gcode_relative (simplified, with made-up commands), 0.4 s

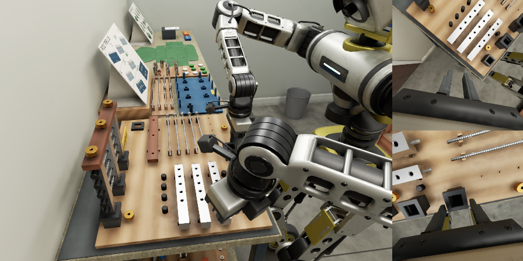R 335 -38 915, -1 0 -100, 0 -100 0, 55. L 441 288 1020, 10 -28 -95, -89 -45 4, 24. Base. Camera 538 584 1419, -10 -82 -57, -99 12 -1

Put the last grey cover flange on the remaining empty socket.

T1 G91 G1 X33.0 Y-22.5 Z26.5 A0.2 B-2.3 C-0.5 S60.4
